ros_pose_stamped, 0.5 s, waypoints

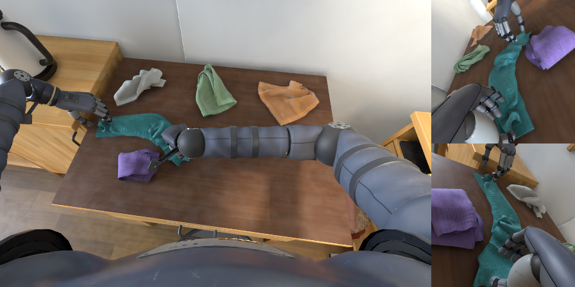R 421 130 832, 2 2 -100, 79 61 2, 38, tips 15 21 124, 21 73 125, 4 73 125, -13 74 122, -28 76 110. L 520 412 848, 0 -2 -100, -19 98 -2, 43, tips 15 -24 124, 21 -96 125, 4 -70 125, -13 -70 121, -28 -72 109. Base. Head 0 62. Camera 114 0 1456, 47 0 -88, 0 -100 0
right_pose: {position: {x: 0.4210, y: 0.1302, z: 0.8323}, orientation: {x: 0.442, y: 0.897, z: 0.010, w: 0.003}}
right_gripper: {position: 0.0377}
right_thumb: {thumb_x: 0.0148, thumb_y: 0.0205, thumb_z: 0.1241}
right_index: {index_x: 0.0207, index_y: 0.0732, index_z: 0.1252}
right_middle: {middle_x: 0.0042, middle_y: 0.0732, middle_z: 0.1251}
right_ring: {ring_x: -0.0127, ring_y: 0.0735, ring_z: 0.1215}
right_little: {little_x: -0.0276, little_y: 0.0756, little_z: 0.1096}
left_pose: {position: {x: 0.5202, y: 0.4117, z: 0.8477}, orientation: {x: -0.097, y: 0.995, z: -0.010, w: 0.001}}
left_gripper: {position: 0.0434}
left_thumb: {thumb_x: 0.0150, thumb_y: -0.0244, thumb_z: 0.1241}
left_index: {index_x: 0.0208, index_y: -0.0957, index_z: 0.1254}
left_middle: {middle_x: 0.0043, middle_y: -0.0699, middle_z: 0.1249}
left_ring: {ring_x: -0.0129, ring_y: -0.0697, ring_z: 0.1214}
left_little: {little_x: -0.0279, little_y: -0.0723, little_z: 0.1089}
base: {forward: 0.0000, left: 0.0000, turn_left: 0.000}
head: {pan: 0.000, tilt: 1.082}

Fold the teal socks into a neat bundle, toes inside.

right_pose: {position: {x: 0.4208, y: 0.1301, z: 0.8159}, orientation: {x: 0.442, y: 0.897, z: 0.010, w: 0.003}}
right_gripper: {position: 0.0374}
right_thumb: {thumb_x: 0.0149, thumb_y: 0.0204, thumb_z: 0.1241}
right_index: {index_x: 0.0207, index_y: 0.0730, index_z: 0.1252}
right_ring: {ring_x: -0.0127, ring_y: 0.0736, ring_z: 0.1215}
right_little: {little_x: -0.0276, little_y: 0.0758, little_z: 0.1096}
left_pose: {position: {x: 0.5204, y: 0.4121, z: 0.8475}, orientation: {x: -0.097, y: 0.995, z: -0.010, w: 0.000}}
left_gripper: {position: 0.0430}
left_thumb: {thumb_x: 0.0149, thumb_y: -0.0245, thumb_z: 0.1241}
left_index: {index_x: 0.0215, index_y: -0.0955, index_z: 0.1253}
left_middle: {middle_x: 0.0043, middle_y: -0.0698, middle_z: 0.1249}
left_ring: {ring_x: -0.0131, ring_y: -0.0689, ring_z: 0.1217}
left_little: {little_x: -0.0278, little_y: -0.0723, little_z: 0.1089}
